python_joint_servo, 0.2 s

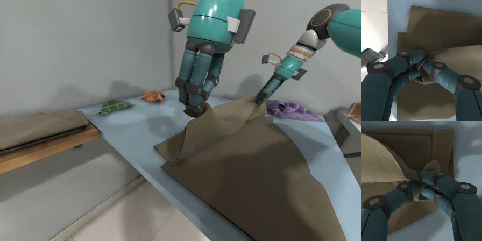R joints 64 45 -6 76 60 -96 56, 634 -296 49, 26 32 -91, 77 -64 0, 0, tips 0 -9 145, 12 5 146, -12 5 146. L joints 116 29 -78 103 -91 97 59, 412 -29 103, 15 17 -97, 77 -64 0, 0, tips 0 9 145, 12 -4 146, -12 -5 146. Torso joints 423. Base. Head 0 25. Camera 194 0 169, 91 0 -42, 0 -100 0
right.servo_j([1.114, 0.787, -0.106, 1.324, 1.051, -1.680, 0.986])
right.gripper.move(0.000)
right.move_thumb(0.000, -0.009, 0.145)
right.move_index(0.012, 0.005, 0.146)
right.move_middle(-0.012, 0.005, 0.146)
left.servo_j([2.023, 0.511, -1.361, 1.804, -1.584, 1.689, 1.027])
left.gripper.move(0.000)
left.move_thumb(0.000, 0.009, 0.145)
left.move_index(0.012, -0.004, 0.146)
left.move_middle(-0.012, -0.005, 0.146)
torso.move(0.423)
base.move(0.000, 0.000, 0.000)
head.move(-0.001, 0.437)

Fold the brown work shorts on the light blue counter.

right.servo_j([1.041, 0.785, -0.030, 1.365, 1.097, -1.612, 0.952])
right.move_thumb(0.000, 0.019, 0.128)
right.move_index(0.012, -0.016, 0.134)
right.move_middle(-0.012, -0.015, 0.135)
left.servo_j([2.056, 0.456, -1.400, 1.791, -1.604, 1.731, 1.068])
left.move_thumb(0.000, -0.019, 0.127)
left.move_index(0.012, 0.018, 0.133)
left.move_middle(-0.012, 0.016, 0.135)
head.move(0.001, 0.437)
